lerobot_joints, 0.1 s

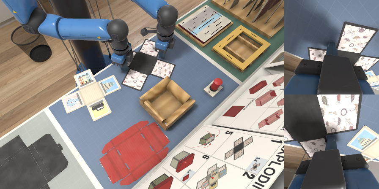R joints -37 -5 103 0 -99 11, 339 -20 12, 0 0 -100, 43 -90 0, 0. L joints -10 -4 103 0 -98 36, 406 158 12, 0 0 -100, 44 -90 0, 0. Torso joints 725. Base. Camera 759 -272 694, -34 29 -89, 66 75 -1
{"right_j1.pos": -37.1, "right_j2.pos": -4.9, "right_j3.pos": 103.5, "right_j4.pos": 0.0, "right_j5.pos": -98.7, "right_j6.pos": 11.3, "right_grip.pos": 0, "left_j1.pos": -10.0, "left_j2.pos": -4.1, "left_j3.pos": 102.6, "left_j4.pos": 0.1, "left_j5.pos": -98.5, "left_j6.pos": 36.1, "left_grip.pos": 0, "t1.pos": 725.3, "forward.pos": 0.0, "left.pos": 0.0, "turn_left.pos": 0.0}

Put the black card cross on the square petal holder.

{"right_j1.pos": -37.9, "right_j2.pos": -3.7, "right_j3.pos": 102.0, "right_j4.pos": 0.1, "right_j5.pos": -98.4, "right_j6.pos": 12.1, "right_grip.pos": 0, "left_j1.pos": -11.7, "left_j2.pos": -4.1, "left_j3.pos": 102.4, "left_j4.pos": -0.1, "left_j5.pos": -98.3, "left_j6.pos": 37.5, "left_grip.pos": 0, "t1.pos": 725.2, "forward.pos": 0.1, "left.pos": 0.0, "turn_left.pos": 0.0}
